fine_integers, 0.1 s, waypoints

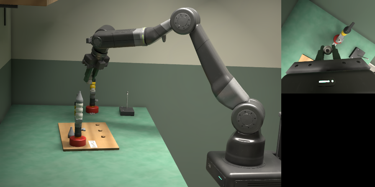R 634 -430 1054, 25 -35 -90, -81 -59 0, 24. Camera 784 1613 1444, -18 -96 -21, -98 17 5
63398,-43021,105364,25666,-13127,5838,2446

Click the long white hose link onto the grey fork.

61458,-48266,105864,24788,-14281,5752,3
